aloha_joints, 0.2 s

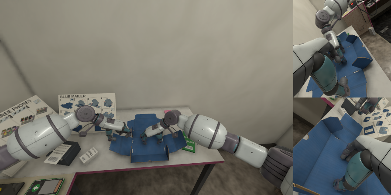R joints 74 38 -69 94 84 -58 -45, 679 -44 24, 8 1 -100, 4 100 1, 70, tips 22 14 153, 30 103 155, 6 105 154. L joints 66 54 -54 108 96 -57 -45, 629 145 127, 7 -17 -98, -15 97 -18, 32, tips 23 -22 137, 24 -94 139, 8 -54 93. Torso joints 502. Base. Head -1 31. Camera 186 -1 674, 86 -1 -51, -1 -100 0
[1.157, 0.949, -0.943, 1.881, 1.683, -1.000, -0.783, 0.27, 0.023, -0.022, 0.137, 0.024, -0.094, 0.139, 0.008, -0.054, 0.093, 1.286, 0.671, -1.198, 1.646, 1.471, -1.005, -0.787, 0.59, 0.022, 0.014, 0.153, 0.030, 0.103, 0.155, 0.006, 0.105, 0.154, 0.502, 0.000, 0.000, 0.000, -0.012, 0.544]

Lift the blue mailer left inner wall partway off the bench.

[1.145, 0.984, -0.974, 1.977, 1.523, -0.874, -0.513, 0.27, 0.024, -0.022, 0.137, 0.024, -0.095, 0.139, 0.008, -0.054, 0.093, 1.274, 0.660, -1.217, 1.619, 1.444, -0.995, -0.797, 0.75, 0.021, 0.002, 0.153, 0.031, 0.115, 0.155, 0.006, 0.106, 0.154, 0.500, 0.000, 0.000, 0.000, -0.012, 0.544]
